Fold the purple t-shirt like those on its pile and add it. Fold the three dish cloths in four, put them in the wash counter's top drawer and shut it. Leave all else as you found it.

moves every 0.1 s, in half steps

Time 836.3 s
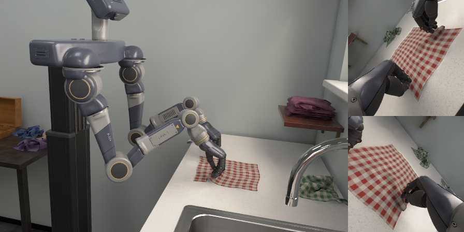C515 R543624520497600494600503501000t515562618i523550622m504545623r487551622l472553609e456612499 L545625573503600505417499556000t513457622i523450626m503449626r487449621l473447609e462617601

R501498497i501504501 L500498496i499501500 B499501500
R503498492t497482507i501504501 L501498493m501502499 B497503500
R504500489t497483506i502504501 L504498489m500502499 B496504500
R504498489 L505498488t501499500 B495505500
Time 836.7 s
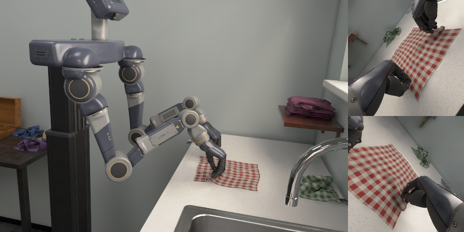C515 R543624520497600494600503501000t515560619i524551622m504546623r487551622l472553609e455612500 L545625572503600505417499556000t513457622i522450626m504449626r487449621l473447609e463617602

R506498486t496483506i502504502 L506500486 B494507500
R511498481 L509500482 B493508500
R510498480t496485505 L510498480 B492508500
R511500477m499505502 L512498479500500500500 B491509500
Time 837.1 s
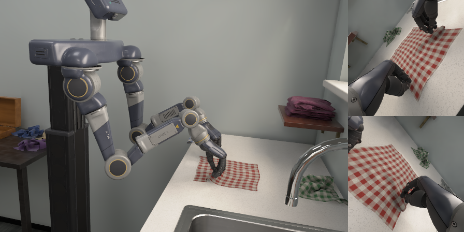C515 R543624520497600494600503501000t515558619i525552623m504545623r487551622l472553609e454612503 L545625572502600505417499556000t513457622i522450626m504449626r487449621l473447609e463617605

R512500474 L510498475 B490510500
R513498476t495486504i501503501 L512500474 B489511500
R513498476 L515500475 B489511500
R514498473 L514498473 B489512500
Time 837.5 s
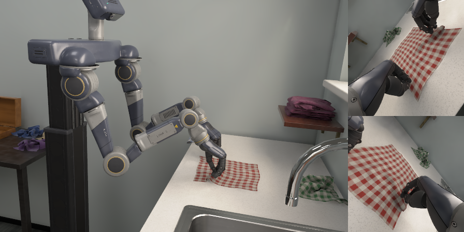C515 R543624520497600494600503501000t515557619i525552623m504545622r487551622l472553609e453611507 L545625572502600505417499556000t513457622i522450626m504449626r487449621l473447609e464616610

R514500473i502503501 L514498473 B489512500
R514500473 L514500473 B489511500
R514498473 L514498473 B489511500
R513498471 L512498474 B489511499
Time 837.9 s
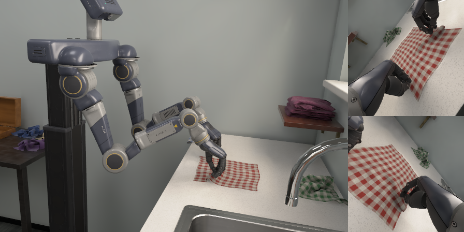C515 R543624520497600494600503501000t515556619i526553623m504545622r487551622l472553609e451610512 L545625572502600505417499556000t513457622i522450626m504449626r487449621l473447609e465615614

R510500475 L511498477 B490510499
R510498480 L509498478 B491509500
R510498480 L509500478 B492509501
R511498481i500502501 L511500481 B493508500
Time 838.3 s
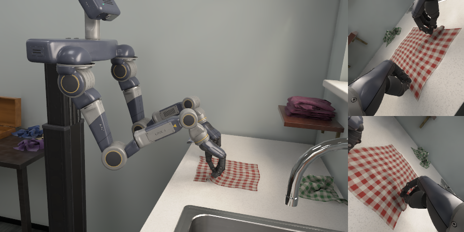C515 R543624521497600494600503501000t515555620i526553623m504545622r487551622l472553609e450609516 L545625573502600505417499556000t513457622i522450626m504449626r487449621l473447609e466613618

R508500485 L508498485 B494507500
R505500487 L505498487 B494505500
R502498490 L502498490 B495504500
R501498493 L499498494 B497503500
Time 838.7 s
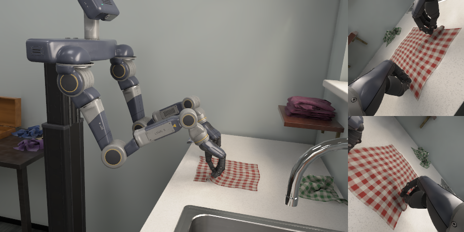C515 R543624521497600494600503501000t515555620i526554624m504545622r487551622l472553609e450608518 L545624573503600505417499556000t513457622i522450626m504449626r487449621l473447609e466613620

hold
L502500499
hold
R497498499
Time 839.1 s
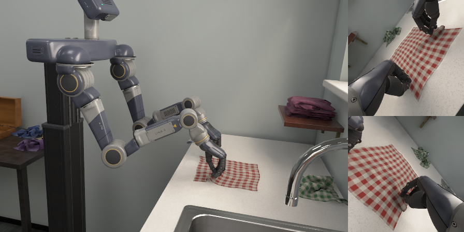C515 R543624521497600494600503501000t515555620i526554624m504545622r487551622l472553609e450608518 L545625573502600505417499556000t513457622i522450626m504449626r487449621l473447609e466612620

hold
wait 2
L498500501
hold
hold
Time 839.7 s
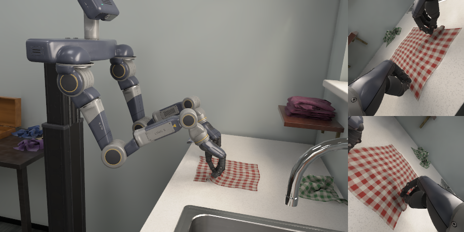C515 R543624521497600494600503501000t515555620i526554624m504545622r487551622l472553609e450608518 L545625573502600505417499556000t513457622i522450626m504449626r487449621l473447609e466612620

hold
R487496502500502500500 L497498499
R475496503501504502500
R466496503502506504500 L498498496
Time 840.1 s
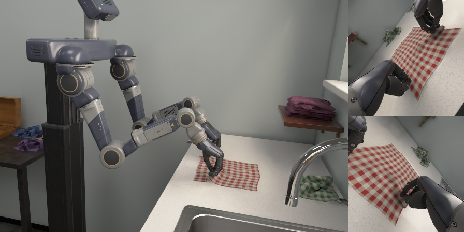C515 R540624521496600495600504499000t515555620i526554624m504545622r487551622l472553609e448609518 L545625572502600505417499556000t513457622i522450626m504449626r487449621l473447609e466612620

R462496505502508504500 L497500495
R466496503502508504500i501501501 L497500495499500498500
R474498502502508504500 L496500495
R482506500502506504500 L496504495
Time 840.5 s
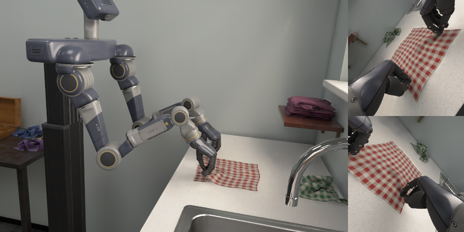C515 R533623522494600496600506493000t515554620i527554624m504545622r487551622l472553609e445611519 L545625571503600505417500556000t513457622i522450626m504449626r487449621l473447609e466612620

R489514501t494489503i500501500 L497510495
R496520500 L498514496
R497520499 L496512497
R497510499 L497506499
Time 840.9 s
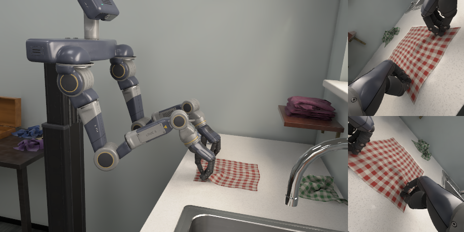C515 R532628521493600497599507493000t515553620i527554624m504545621r487551622l472553609e442612519 L544628570503600505417500556000t513457622i522450626m504449626r487449621l473447609e465613620

Lt502492498i499507497m500504498r500504500l500504500
Lt504478491i498515494m501508496
R498500501 Lt507466481i497522489m501512493
Lt507467481i496522489
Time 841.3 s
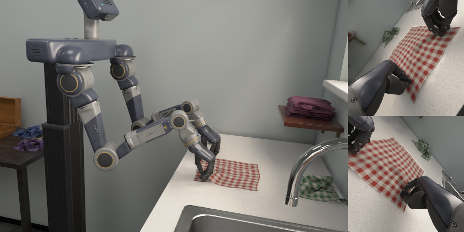C515 R532628521493600497600507493000t515553620i527554624m504545621r487551622l472553609e442612519 L545628570503600505417500556000t513452621i522453624m507448626r487453621l473451609e464613620

Li496520489
hold
L498498501
Ri499500500
hold
Rt496491503i499499500m499504503r500496500l500497500
Rt498504497i498492497m499501501l500496500
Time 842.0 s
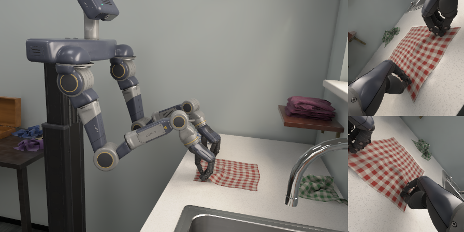C515 R532628521493600497600507493000t515553620i526554624m504544621r487550622l472552609e442612519 L545628571503600505417500556000t513451621i521454624m508447627r487453621l473451609e465613620

Rt501518489i497485493m500497499 L498500501
R497502499t503525484i496482492m501496498l501498500 L498504501
R497504499t503520487i494489495m501495498 L498508501
R498504501t503508496i499494498m501497499 L498510501
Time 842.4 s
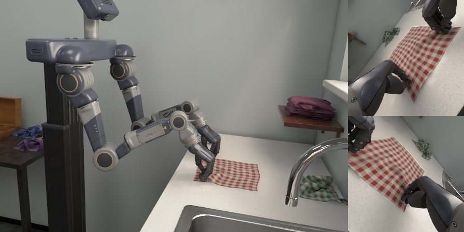C515 R532628521493600497600507493000t513567612i520545621m504542621r487547622l472549609e442612519 L545628571504600504417501556000t513451621i521454624m508447627r487453621l473451609e464613620

R498504501t505509495i501490495m501497499 L498510501
hold
Rt504509494i498493496
Ri500491495
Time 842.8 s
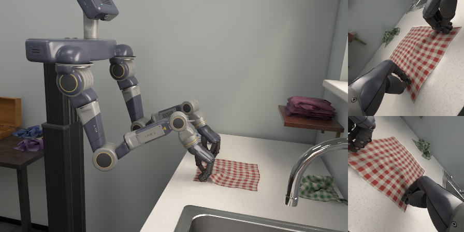C515 R532629521493600497600507493000t511568612i519543620m504541620r487547622l473549609e441612520 L545628570504600504417501556000t513451621i521454624m508447627r487453621l473451609e464613620

hold
Ri501491496
hold
R500500500
R500502500
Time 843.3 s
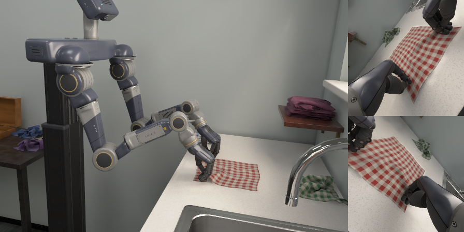C515 R532629521493600497600507493000t513569612i520544621m504541621r487547622l473549609e441612520 L545628570504600505417501556000t513451621i521454624m508447627r487453621l473451609e464613620

R498504501
R498506501
R498506501
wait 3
R496506502 L496510502
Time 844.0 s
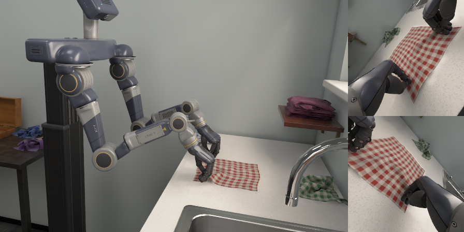C515 R532629521493600497600506493000t513569612i520543621m504541621r487547622l473549609e441612520 L545628570504600504417501556000t513451621i521454624m508447627r487453621l473451609e464613620

R492504506 L494508505
R486504512 L487508511499500503500
R477504518 L482508518
R471504523 L476508523
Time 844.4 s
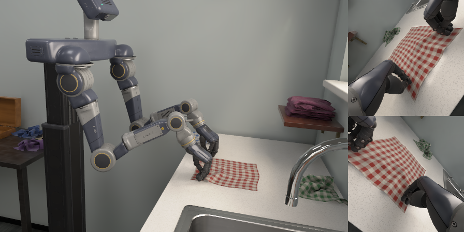C515 R529629524493600497600506493000t513569612i520543621m504541621r487547622l473549609e439613520 L543628572504600504417501556000t513451621i521454624m508447627r487453621l473451609e462614621

R468504527501500502500 L473506527
R468504529 L471506527
R465504528 L473506527
R467504527 L473508527
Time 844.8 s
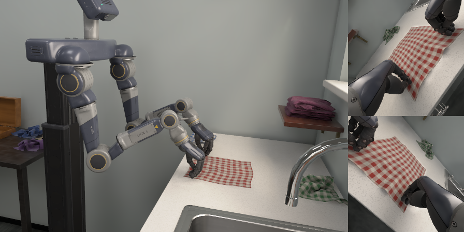C515 R523629529493600497600507493000t513569612i520543621m504541621r487547622l473549609e434615521 L537628578504600504417501556000t513451621i521454624m509446627r487453621l473451609e457616623

R467504527 L473508527
R467504527 L473506527
R467504527 L473508527502500504500
R468504529 L473508527
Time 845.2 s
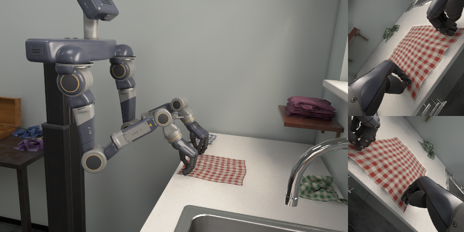C515 R516629535493600497600507493000t513569612i520543621m504541621r487547622l473549609e430616522 L532628583504600504417501556000t513451621i521454624m509446627r487453621l473451609e451617625

R468504529 L471508527
R467504527501502502500 L473506527
R468504527 L474506524
R475504521 L478506520
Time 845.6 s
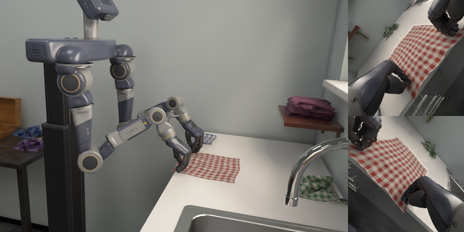C515 R510629540493600498599507492000t513569612i520543621m504541621r487547622l473549609e425617523 L527628588503600504417500556000t513451621i521454624m509446627r487453621l473451609e446618626

R482504513 L485506514
R488504508 L491506509
hold
hold
hold
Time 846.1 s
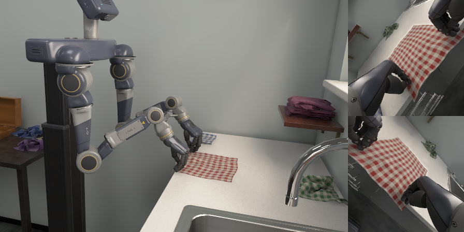C515 R509629541492600497599507492000t513569612i520543621m504541621r487547621l473549609e424617523 L526628589503600504417500557000t513451621i521454624m509446627r487453621l473451609e444618626

R496494502501498497500t506507495 L497500504498500501500t507471483i497519490
R496484502501498493500t505495502i500499499m500505501r500505501l498506501 L495492504496500497500t505483491i498508496m496508495r500494501l498494501
R494466501499496485500t502474510i501514503m499518504r499518502l498514501 L494478505492500493500t503508501i500491501m497495498r499485501l498483501
R491456500500494478500t500460512i501526504m498526505r499526502l499521501 L492466506489500487500t503526503i501478501m498486499r500476502l499478500
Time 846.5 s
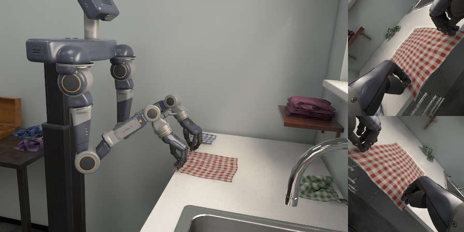C515 R508625542501600497600499494000t514568610i521545620m505541617r487558623l471558610e422617523 L526625590507600500418506556000t512452620i521449625m505443626r487443622l471440611e442618627

R488462497501494475500t498454514i501524505m498530507r500519500l501519499 L490466507486500485500t503528504i501478501m499484499r500484500l501481499
R485472496501494470500m498530509r501510498 L487476509484500481500i500483500m499487499r501491499l502490499
R482484495500494469500i501523506m498526510r501502498l501506499 L482484513482500477500r501495499l501496499
R478490495500494469500t496454516i502524506m498529511 L477490516482500477500
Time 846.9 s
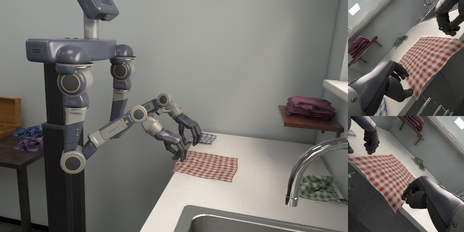C515 R506619541522597499597478499000t515568609i521545619m505541614r488573622l472574609e409618523 L523620591521597488420525555036t515478625i521428625m504428625r488428622l472426609e431618628

R474494493502494468500i502524505m497529510 L474494519482500477500r500498500
R470496493503494470500t495454516i503525505 L470496521482500477500
R470498493503494470500i503525506m496529512 L469496524482500477500
R471498494502492468500t494453517i504526506m496528512 L469498522482502477500
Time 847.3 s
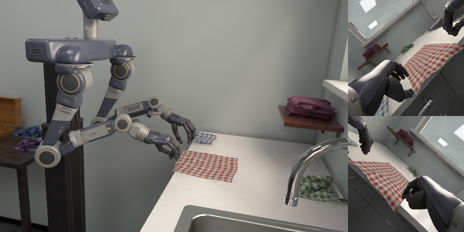C515 R501618539544590502590456503000t513554616i523557621m502558621r488573622l472575609e386613524 L517618596537589475426545550037t515479625i521428625m504428625r488427622l472426609e411613627

R469500495500492469500t495455515i503524505m498522508 L468500520482502477500
R470502497500494469500t501481503i500510501m500509501 L469504518481500476500
R472512498502496468500t503494500i499504501 L469514515481500476500
R473524500502496468500t503499500i498501502m501503501 L470524517481500476500
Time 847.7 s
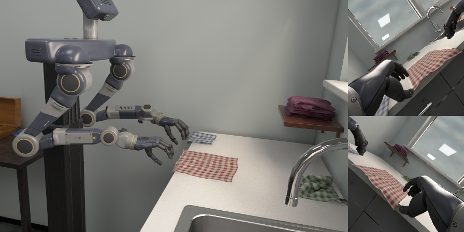C515 R495620539564577505577436506039t512520625i524574624m502573625r487573622l472575609e368603524 L511620599552577464436564543037t515479625i521428625m504428625r487427622l472426609e395604628

R475530499503496470500t502500500m501501501 L474530515484500477500
R478530500503496474500 L479530512486500480500
R485524501503498483500i499499500m501499500 L486522507490500485500
R492514502502498490500t501501500 L490514503495500489500
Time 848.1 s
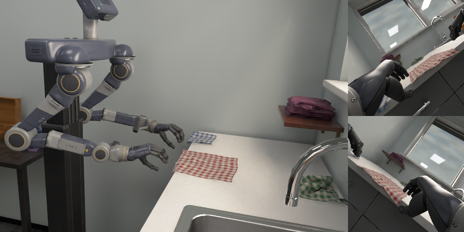C515 R491625539575565508565424506038t513520625i522573625m503573625r488573622l472575609e361597523 L507625601562566458445575537037t515479625i521428625m504428625r487427622l472426609e389599625

R496506502500500496500t501501499
R498502501499500498500t502501499i499499500m501499500
hold
hold
R500498500 L500500500
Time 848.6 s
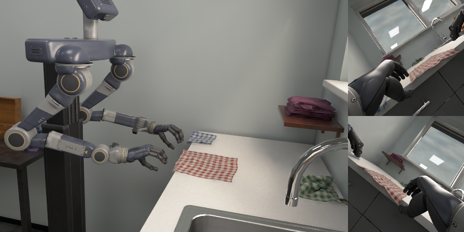C515 R491626539576564508564424507036t515521624i521572625m504572625r488573622l472575609e361597524 L507626601563565457446576537037t515479625i521428625m504428625r487427622l472426609e389599624

hold
hold
L500502500
hold
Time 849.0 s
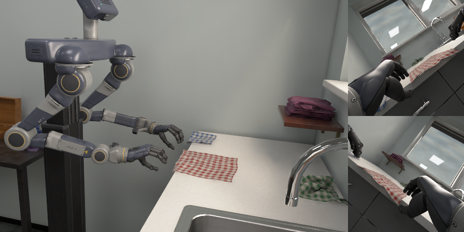C515 R491625539576564508564424507036t515521624i521572625m504572625r488573622l472575609e361597524 L507626601562565457446576537037t515479625i521428625m504428625r487427622l472426609e389599624

hold
hold
R503506501t500492500i500508500m500508500r500508500l501507500 L500502500
R508512503 L502504499
R515518504l500506500 L503508496
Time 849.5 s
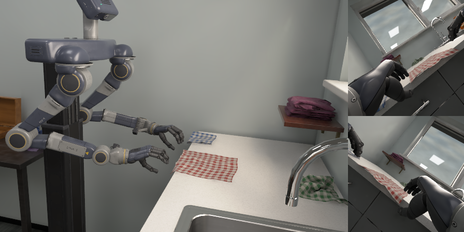C515 R492627539576565508564424507050t515515624i521579625m504579625r488580622l473581609e362598524 L507627601563565457446576537037t515479625i521428625m504428625r487427622l472426609e389599624

R521524506 L504512494499500498500
R525524506 L505514493
R524520504 L509512491
R524514504 L511510490
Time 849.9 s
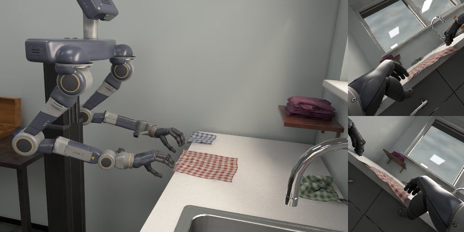C515 R498632540576564508564424507052t515513624i521580625m504580625r488580622l472583609e367602525 L509630599563564457447576536037t515479625i521428625m504428625r487427622l472426609e391601624

R526508503 L513508489
R528504502 L516506488499500498500
R529502504 L519506484
R530500501 L523504482
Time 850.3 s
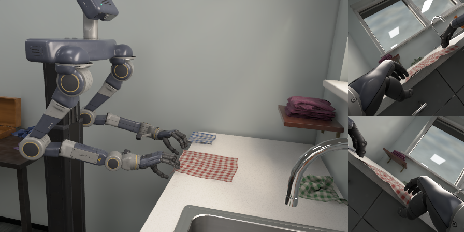C515 R504633541576565508564424507052t515513624i521580625m504580625r488580622l472583609e373606525 L513631596564564457447577536037t515479625i521428625m504428625r487427622l472426609e394603624

R529498499 L527504482
R522498500 L522502485
R513500500 L513500491
L505500496
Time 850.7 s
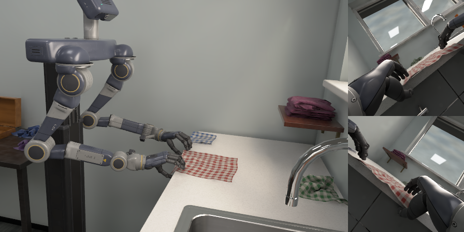C515 R508633541576565508564424507052t515513624i521580625m504580625r488580622l472583609e377609525 L517632593563564457447577536037t515479625i521428625m504428625r487427622l472426609e398606625

hold
L498498501
hold
Rt500505500i500496500m500496500r500496500l500496500 Lt500495500i500504500m500503501r500505500l500505500
R498498501t500506500i500495500m500495500r500495500l500495500 Lt500494500i500505500m500504501l500506500
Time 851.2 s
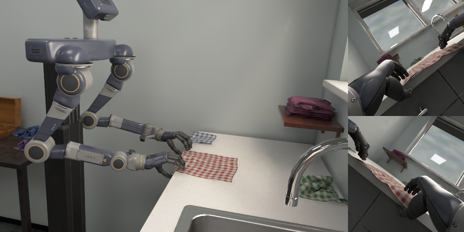C515 R508633541576565508564424507050t515514624i521579625m504579625r488580622l472582609e377609525 L517632593563564457447577536035t515478625i521428625m504428625r487428622l472427609e398606625

R496496500m500495500r500495500l500495500 Lt500494500m500505500r500506500l500505500
Rt500504500i500496500m500495500r500495500l500495500 L498498501t500495500i500505500m500506500r500506500l501505500
R496498500t500504500i500496500m500495500r500495500l500495500 Lt500495500i500505500m500506500r500506500l501505500
R494498501t500504500i500496500m500495500r500495500l500495500 L500498500t500495500i500505500m500505500r500506500l500505500
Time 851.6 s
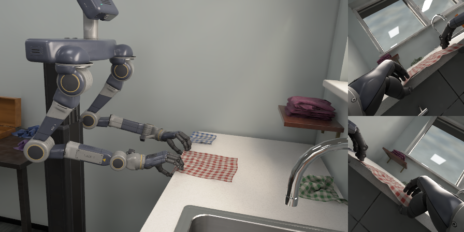C515 R508632541576564508564424507037t515520624i521573625m504572625r488573622l472575609e377609525 L517631593563564457447577536021t515471625i521435625m504435626r487436622l473434609e398606625

R494496501502502499500t500504500i500496500m500495500r500495500l500495500 L499496498t500495500i500505500m500506500r500506500l500504500
R494496501t500504500i500496500m500495500r500495500l500495500 Lt500495500i500505500m500506500r500506500l500504500
R496496500t500504500i500496500m500495500r500495500l500495500 L498498501t500495500i500505500m500506500r500506500l500505500
R496496500t500505500i500496500m500495500r500495500l500495500 Lt500495500i500505500m500506500r500506500l500505500
